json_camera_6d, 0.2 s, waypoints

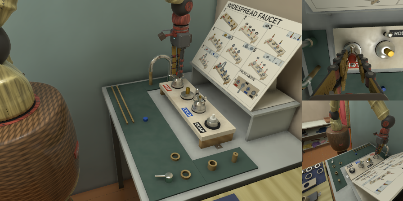R 119 -131 1051, 1 84 55, 33 51 -79, 22. Camera 599, -1 -84 -55
{"arm": {"position": [0.119, -0.131, 1.051], "rotation": [0.942, -0.192, 0.274, 0.334, 0.515, -0.790], "gripper": 0.022}}

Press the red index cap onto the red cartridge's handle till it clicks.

{"arm": {"position": [0.120, -0.131, 1.051], "rotation": [0.943, -0.190, 0.275, 0.334, 0.515, -0.789], "gripper": 0.029}}
